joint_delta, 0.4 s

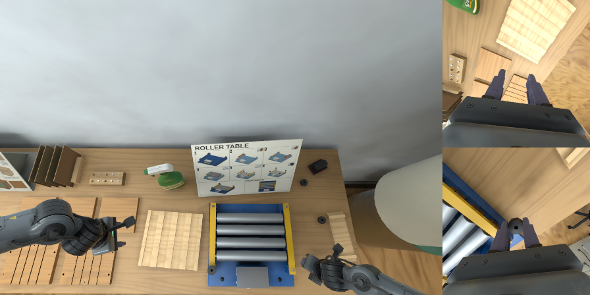R joints -18 63 -55 107 -18 -42 -62, 101 -332 85, 0 0 -100, -52 -85 0, 29. L joints 68 75 -121 129 -48 -35 -125, 206 334 242, -1 1 -100, -97 -23 1, 46. Torso joints 753. Base. Head 0 69. Camera 216 0 1010, 36 0 -93, 0 -100 0

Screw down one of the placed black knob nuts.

R478508490618507400530489 L424352497498506404809500 B500500500
